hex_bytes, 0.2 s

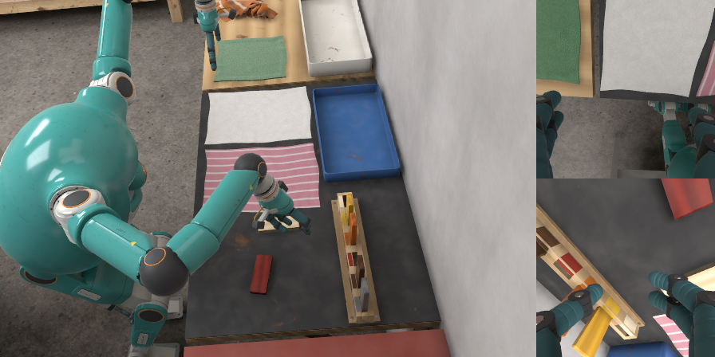R -19 1102 837, 38 92 0, -77 32 55, 47, tips 0 -33 146, 12 31 147, -12 31 147. L -242 985 1434, 0 100 0, 5 0 -100, 126, tips 0 75 145, 12 -74 147, -12 -74 147. Base. Camera 1201, -6 74 67, 100 8 0

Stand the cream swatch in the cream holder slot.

7C092F7ED6DF90BB2FA0E800800800800800800800800800800800800800800800000800800800800800800800800800800800800
